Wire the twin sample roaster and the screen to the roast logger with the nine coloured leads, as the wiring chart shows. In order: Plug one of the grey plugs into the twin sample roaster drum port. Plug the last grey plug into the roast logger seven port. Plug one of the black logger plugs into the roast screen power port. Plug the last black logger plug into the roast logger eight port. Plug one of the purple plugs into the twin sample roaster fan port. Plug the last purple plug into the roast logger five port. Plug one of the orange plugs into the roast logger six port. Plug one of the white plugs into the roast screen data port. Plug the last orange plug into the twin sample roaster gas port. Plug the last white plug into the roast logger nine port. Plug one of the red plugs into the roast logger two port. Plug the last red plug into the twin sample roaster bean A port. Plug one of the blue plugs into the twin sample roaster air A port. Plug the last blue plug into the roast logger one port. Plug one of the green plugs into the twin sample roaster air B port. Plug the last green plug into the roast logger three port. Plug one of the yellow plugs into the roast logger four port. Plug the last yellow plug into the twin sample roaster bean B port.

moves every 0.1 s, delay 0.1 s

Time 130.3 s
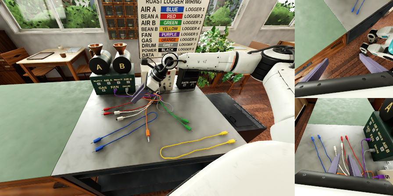C540 R480590355438579501502500600031e590529324 L383572240509597524593500464128e385536155 E471540

R491516487500483500500
R492515489500486500500
R494511492500489500500
R497507495500493500500
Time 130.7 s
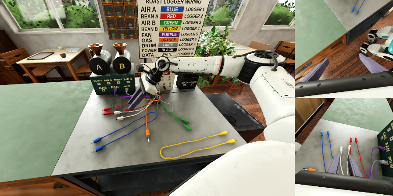C540 R476597349440579486477500597031e584534327 L383572240509597524593500464128e385536155 E471540

R499503498
R500501499
R500501500500500500500
hold
